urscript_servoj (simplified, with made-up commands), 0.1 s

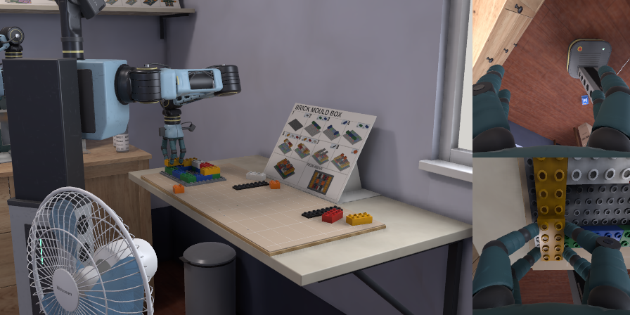R joints 92 42 -107 109 -93 75 18, 427 -142 67, -2 -1 -100, -64 -76 2, 25, tips 19 -20 130, 19 21 131, -19 21 131, -19 -20 131. L joints 92 105 -62 125 -72 114 -66, 286 420 298, 0 0 -100, 0 -100 0, 112, tips 19 66 131, 19 -66 131, -19 -66 131, -19 66 131. Torso joints 735. Base. Camera -1366 -996 510, 92 31 -22, 32 -95 -1
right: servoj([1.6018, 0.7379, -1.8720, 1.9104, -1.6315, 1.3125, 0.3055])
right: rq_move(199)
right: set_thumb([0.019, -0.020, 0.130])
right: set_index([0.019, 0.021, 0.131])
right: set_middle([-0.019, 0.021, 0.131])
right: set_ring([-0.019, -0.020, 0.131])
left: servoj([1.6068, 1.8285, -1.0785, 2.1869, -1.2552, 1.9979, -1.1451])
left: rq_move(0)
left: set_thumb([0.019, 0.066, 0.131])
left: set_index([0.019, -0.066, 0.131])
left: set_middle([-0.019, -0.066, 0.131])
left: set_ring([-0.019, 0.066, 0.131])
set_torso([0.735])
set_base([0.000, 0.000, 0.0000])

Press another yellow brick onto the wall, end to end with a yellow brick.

right: servoj([1.5889, 0.7352, -1.8786, 1.9030, -1.6450, 1.2999, 0.3052])
right: rq_move(233)
right: set_thumb([0.019, 0.004, 0.119])
right: set_index([0.019, -0.018, 0.109])
right: set_middle([-0.019, -0.015, 0.110])
right: set_ring([-0.019, 0.018, 0.110])
set_base([0.000, 0.000, 0.0003])
